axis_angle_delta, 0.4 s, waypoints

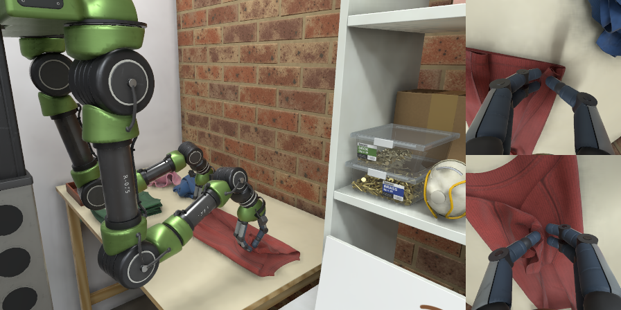R 480 -179 36, 0 0 -100, -98 18 0, 8, tips 0 -13 144, 12 12 145, -12 12 145. L 559 173 29, 0 0 -100, 99 15 0, 7, tips 0 12 144, 12 -12 146, -12 -12 146. Base. Camera -162 -878 587, 61 75 -27, 77 -63 0

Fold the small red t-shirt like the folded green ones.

right position: -0.2 0.0 0.2; rotation: -0.05 -0.11 -0.99 0.1; gripper: 2.7; thumb: 0.0 -1.0 0.2; index: 0.0 0.9 0.1; middle: 0.0 0.9 0.1
left position: -0.2 0.0 0.1; rotation: -0.02 0.09 1.00 0.5; gripper: 2.5; thumb: 0.0 1.0 0.1; index: 0.0 -0.9 0.1; middle: 0.0 -0.9 0.1
base: 0.0 0.0 0.0
